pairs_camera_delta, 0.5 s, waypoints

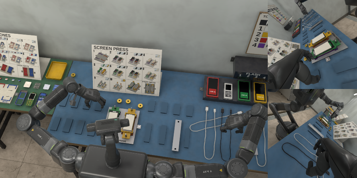R 514 232 1674, 6 57 82, -99 -4 10, 27, tips 16 18 106, 16 76 108, 6 44 74, -10 40 66, -22 39 60. L -222 97 1821, 6 57 82, -100 3 5, 60, tips 15 -9 125, 24 -84 125, 7 -84 125, -9 -40 66, -21 -39 59. Base. Camera 1635, -6 -57 -82

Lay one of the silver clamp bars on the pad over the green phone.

R: position x=+1 y=+0 z=+1 rotation rx=+0.0 ry=-0.1 rz=+0.0 grip=+1 thumb thumb_x=+0 thumb_y=+0 thumb_z=+0 index index_x=+0 index_y=+1 index_z=-1 middle middle_x=+0 middle_y=+0 middle_z=+0 ring ring_x=+0 ring_y=+0 ring_z=+0 little little_x=+0 little_y=+0 little_z=+0 | L: position x=+1 y=-1 z=+0 rotation rx=+0.0 ry=-0.2 rz=+0.1 grip=+1 thumb thumb_x=+0 thumb_y=+0 thumb_z=+0 index index_x=+0 index_y=+0 index_z=+0 middle middle_x=+0 middle_y=+0 middle_z=+0 ring ring_x=+0 ring_y=+0 ring_z=+0 little little_x=+0 little_y=+0 little_z=+0 | base forward=+28 left=-114 turn_left=+0.2
